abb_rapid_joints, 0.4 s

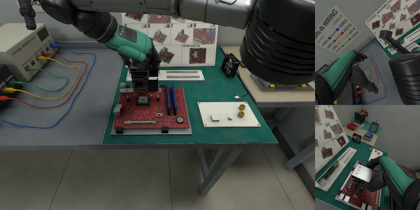R joints 121 -9 -102 61 80 -114 158, 583 37 164, 34 -1 -94, 0 -100 1, 38, tips 15 20 125, 24 73 126, 6 73 125, -10 43 56, -22 42 51. L joints 109 52 -59 98 72 -98 40, 573 233 296, 0 0 -100, -100 0 0, 96, tips 15 12 123, 21 -106 124, 4 -106 125, -12 -107 122, -28 -104 102. Torso joints 161. Base. Camera 191 -2 402, 70 -2 -72, -2 -100 1
T_ROB_R: MoveAbsJ [121.2,-8.9,-101.6,60.8,80.0,-114.4,157.8], vmax, fine, tool0;
T_ROB_R: g_MoveTo 38.0;
T_ROB_R: Set_thumb [15.4,19.8,124.5];
T_ROB_R: Set_index [24.5,72.8,125.5];
T_ROB_R: Set_middle [6.5,72.8,125.0];
T_ROB_R: Set_ring [-10.2,42.8,56.1];
T_ROB_R: Set_little [-21.9,41.6,51.1];
T_ROB_L: MoveAbsJ [108.7,52.0,-58.7,98.5,71.9,-97.7,39.9], vmax, fine, tool0;
T_ROB_L: g_MoveTo 96.0;
T_ROB_L: Set_thumb [15.1,12.0,123.1];
T_ROB_L: Set_index [21.1,-105.7,124.2];
T_ROB_L: Set_middle [4.0,-106.2,125.3];
T_ROB_L: Set_ring [-12.5,-106.9,121.5];
T_ROB_L: Set_little [-28.1,-104.4,102.2];
Set_torso [161.1];
Set_base [0.0,0.0,0.0];

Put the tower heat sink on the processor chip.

T_ROB_R: MoveAbsJ [120.9,-8.3,-101.5,62.2,80.0,-114.5,158.8], vmax, fine, tool0;
T_ROB_R: g_MoveTo 23.3;
T_ROB_R: Set_thumb [18.5,51.8,114.5];
T_ROB_R: Set_index [22.5,55.8,121.4];
T_ROB_R: Set_middle [5.5,57.4,119.9];
T_ROB_R: Set_ring [-10.6,42.3,55.9];
T_ROB_R: Set_little [-21.3,41.2,51.5];
T_ROB_L: MoveAbsJ [108.7,52.1,-58.7,98.5,71.9,-97.7,40.0], vmax, fine, tool0;
Set_base [0.0,0.1,0.0];
